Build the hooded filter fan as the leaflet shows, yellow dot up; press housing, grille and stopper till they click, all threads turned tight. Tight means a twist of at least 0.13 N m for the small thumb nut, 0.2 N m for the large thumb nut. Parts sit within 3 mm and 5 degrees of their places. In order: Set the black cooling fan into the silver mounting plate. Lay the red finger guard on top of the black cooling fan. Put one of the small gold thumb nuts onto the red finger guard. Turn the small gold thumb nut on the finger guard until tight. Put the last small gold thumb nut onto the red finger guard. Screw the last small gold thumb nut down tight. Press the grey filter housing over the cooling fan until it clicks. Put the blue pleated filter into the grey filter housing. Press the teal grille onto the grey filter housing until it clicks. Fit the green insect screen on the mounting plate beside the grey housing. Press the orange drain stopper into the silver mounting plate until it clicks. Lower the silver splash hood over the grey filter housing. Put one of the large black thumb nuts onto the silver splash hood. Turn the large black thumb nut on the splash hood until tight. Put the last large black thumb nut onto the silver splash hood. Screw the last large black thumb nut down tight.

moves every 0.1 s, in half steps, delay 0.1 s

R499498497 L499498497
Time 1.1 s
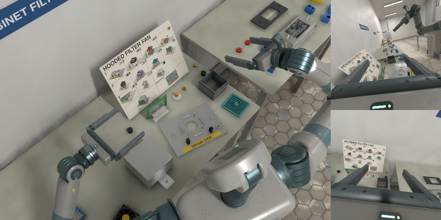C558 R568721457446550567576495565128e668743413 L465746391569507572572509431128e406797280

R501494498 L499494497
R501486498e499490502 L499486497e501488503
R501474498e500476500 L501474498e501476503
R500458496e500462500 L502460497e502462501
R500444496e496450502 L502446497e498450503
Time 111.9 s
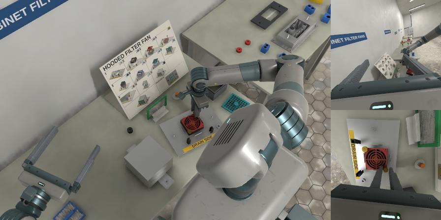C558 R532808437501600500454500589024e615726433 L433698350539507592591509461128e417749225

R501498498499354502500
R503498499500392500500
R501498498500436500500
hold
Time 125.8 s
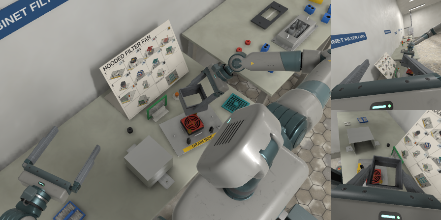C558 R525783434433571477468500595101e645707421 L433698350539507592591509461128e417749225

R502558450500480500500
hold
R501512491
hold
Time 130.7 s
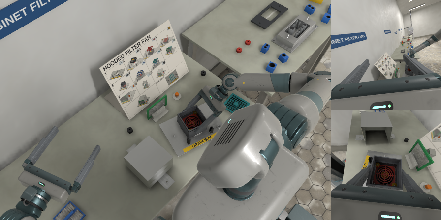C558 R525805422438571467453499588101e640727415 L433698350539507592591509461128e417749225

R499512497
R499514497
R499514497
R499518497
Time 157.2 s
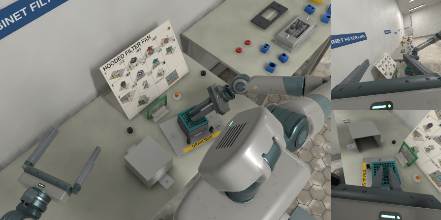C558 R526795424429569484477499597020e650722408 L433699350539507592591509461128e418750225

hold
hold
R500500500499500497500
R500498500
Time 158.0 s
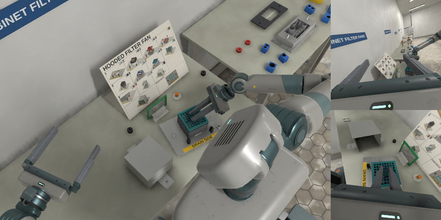C558 R526795424431571484477499597020e649721409 L433699350539507592591509461128e417749225

hold
hold
hold
hold
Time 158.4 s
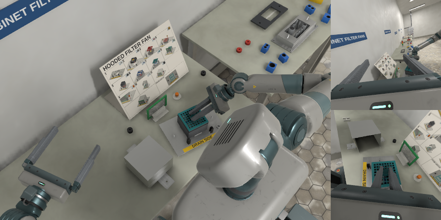C558 R526795424431571484477499597020e649721409 L433699351539507592591509461128e417749225

R502498497500500500500
hold
hold
hold
R501498498
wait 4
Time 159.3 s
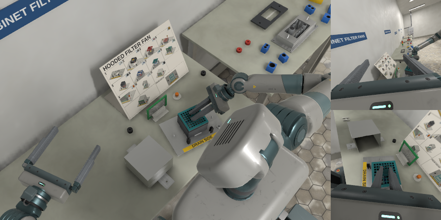C558 R526795424431571484477499597020e649721409 L433699350539507592591509461128e418749225

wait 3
R501498498500500500511 L518524529496502502500
R504494498 L535550562492506502500
R522470501 L554578594486508504500
R541444510499502502500e531432502 L561590610483510506460
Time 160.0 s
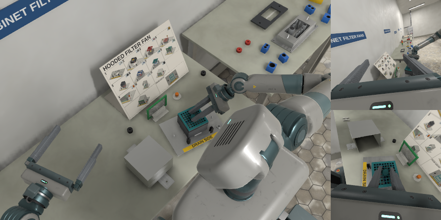C558 R526795424431571484477499597031e649721409 L434700352539508592591510460128e417750228

R544430535501506503500e536428498 L568598617480512507460
R531434562500516504500 L573604621476514509460
R497460600499530506500 L573608624475516511460
R465490630499544509500 L572612626472516512464
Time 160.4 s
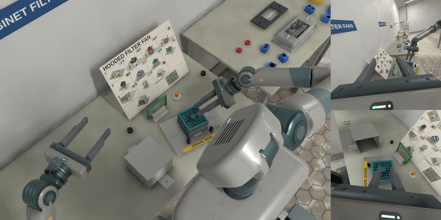C558 R531787427431571485479499598031e654711409 L443714370544517588589508454073e417756246

R442514651498552511500 L571614628472516512500
R431526657500556512500 L571614628471516513500
R434526640500550512500 L572614626473518514500e528504646
R445522614502540508500 L573612624475518515500
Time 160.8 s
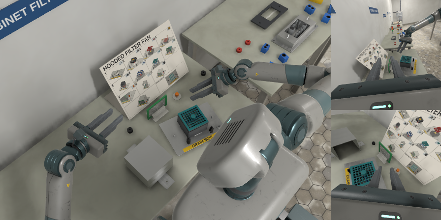C558 R526786447426567501501500600031e648719411 L454732390550531581584505446034e418758268

R463514576501526505500 L573612621475518515500
R479506539 L571612620475516515500
L567618618476516516500
L564622616476514516500
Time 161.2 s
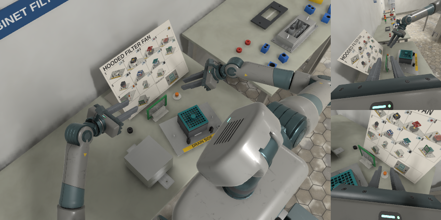C558 R518790465425564516521501598031e641730412 L465749410555545570577503437034e423757290

R499498497 L560632607479514516500
L555638592481512517500
L549630575486510512500e568490589
L544610556489506510500
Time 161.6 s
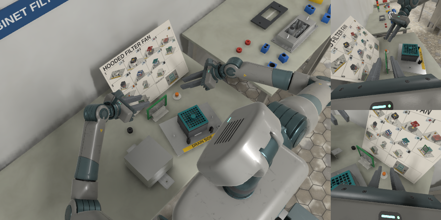C558 R517790466425564517523500597031e640731412 L475769429557558559571501430034e431754310

L533574535
hold
L507516504
hold
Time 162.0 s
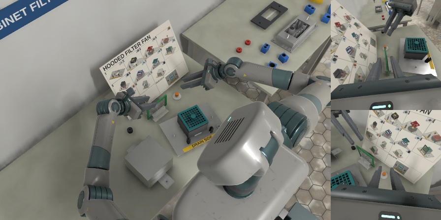C558 R517790466425564517523500597031e640731412 L482785438556564553568500427034e439753318

hold
hold
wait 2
L500496496
L500494496
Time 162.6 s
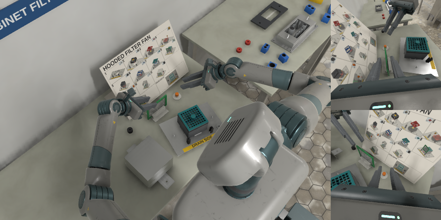C558 R517790466425564517523500597031e640731412 L482787439556564553569500427034e440754318

hold
hold
hold
L510514506
L522532518
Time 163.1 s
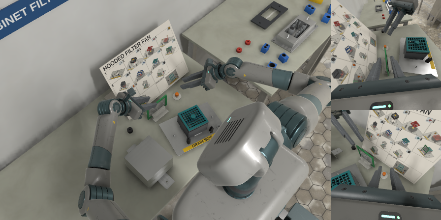C558 R517790466425564517523500597031e640731412 L482786439556564553569500427034e440754318

L531546525
L533546526
L528540523499500502500
L522530518
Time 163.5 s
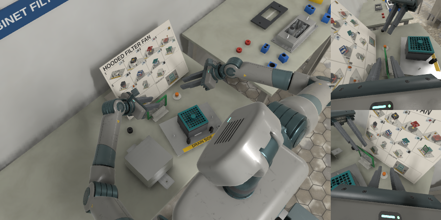C558 R517790466425564517523500597031e640731412 L485791442556564553569500427034e444754321

hold
L508506502500500500500
L501502498
hold
